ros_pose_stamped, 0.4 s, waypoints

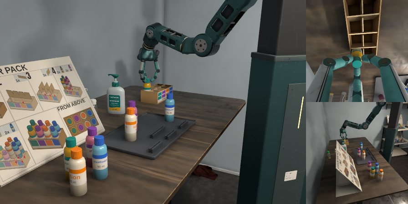R 519 275 114, -1 1 -100, -98 -19 1, 27, tips 0 -20 153, 19 11 152, -20 11 152. Base. Camera -836 677 398, 92 -29 -27, -30 -95 1
pose: {position: {x: 0.5188, y: 0.2745, z: 0.1137}, orientation: {x: 0.770, y: -0.638, z: -0.007, w: 0.001}}
gripper: {position: 0.0268}
thumb: {thumb_x: 0.0000, thumb_y: -0.0203, thumb_z: 0.1526}
index: {index_x: 0.0192, index_y: 0.0111, index_z: 0.1523}
middle: {middle_x: -0.0196, middle_y: 0.0113, middle_z: 0.1524}
base: {forward: 0.0000, left: 0.0000, turn_left: 0.000}

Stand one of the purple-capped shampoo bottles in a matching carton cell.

pose: {position: {x: 0.5188, y: 0.2747, z: 0.1193}, orientation: {x: 0.770, y: -0.638, z: -0.008, w: 0.008}}
gripper: {position: 0.0331}
thumb: {thumb_x: 0.0000, thumb_y: -0.0241, thumb_z: 0.1525}
index: {index_x: 0.0219, index_y: 0.0123, index_z: 0.1523}
middle: {middle_x: -0.0223, middle_y: 0.0126, middle_z: 0.1524}
base: {forward: -0.0001, left: 0.0000, turn_left: 0.000}
